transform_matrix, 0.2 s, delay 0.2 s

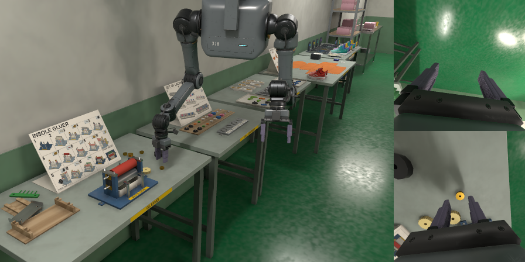R 253 -297 63, 0 0 -100, 41 91 0, 42. L 417 279 328, 34 8 -94, 2 100 9, 94. Base. Camera 1787 349 908, -89 -26 -38, -29 96 2
right matrix: -0.911 0.411 -0.004 0.253 0.411 0.911 -0.004 -0.297 0.002 -0.005 -1.000 0.063; gripper: 0.042
left matrix: -0.939 0.017 0.344 0.417 0.049 0.995 0.083 0.279 -0.341 0.095 -0.935 0.328; gripper: 0.094
base: 0.000 0.000 0.000

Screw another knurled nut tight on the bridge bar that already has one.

right matrix: -0.908 0.419 0.005 0.255 0.419 0.908 -0.003 -0.295 -0.006 -0.001 -1.000 0.032
